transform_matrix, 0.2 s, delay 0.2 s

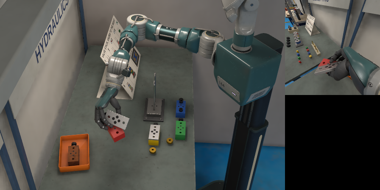R 584 -85 298, -3 57 -82, 100 5 -1, 30, tips 13 22 124, 20 58 123, 5 76 126, -12 73 122, -27 72 109. Base. Camera 1035 912 1334, -39 -67 -64, -86 51 -1
matrix: -0.035 0.999 -0.033 0.584 0.818 0.048 0.574 -0.085 0.575 -0.007 -0.818 0.298; gripper: 0.030; thumb: 0.013 0.022 0.124; index: 0.020 0.058 0.123; middle: 0.005 0.076 0.126; ring: -0.012 0.073 0.122; little: -0.027 0.072 0.109
base: 0.000 0.000 0.000

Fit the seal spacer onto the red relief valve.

matrix: -0.036 0.999 -0.033 0.583 0.820 0.048 0.570 -0.086 0.571 -0.006 -0.821 0.301; gripper: 0.015; thumb: 0.013 0.064 0.106; index: 0.020 0.059 0.123; middle: 0.005 0.053 0.116; ring: -0.011 0.063 0.119; little: -0.027 0.068 0.109
base: -0.007 0.000 -0.021
